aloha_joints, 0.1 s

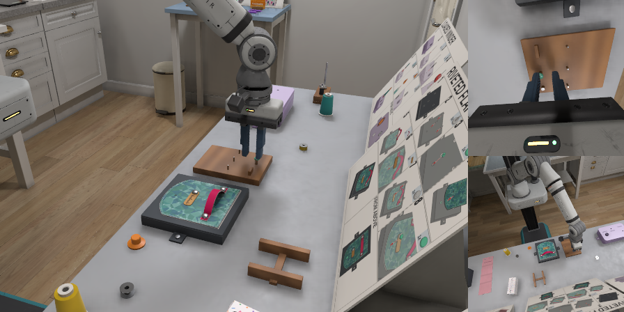R joints -23 58 77 1 45 -64, 655 260 45, 0 1 -100, -100 6 0, 20. Torso joints 612. Camera 845 -495 472, -25 83 -49, 95 30 2
[-0.408, 1.010, 1.345, 0.016, 0.778, -1.116, 0.18, 0.612]

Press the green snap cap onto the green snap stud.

[-0.409, 1.004, 1.358, 0.016, 0.771, -1.114, 0.18, 0.612]
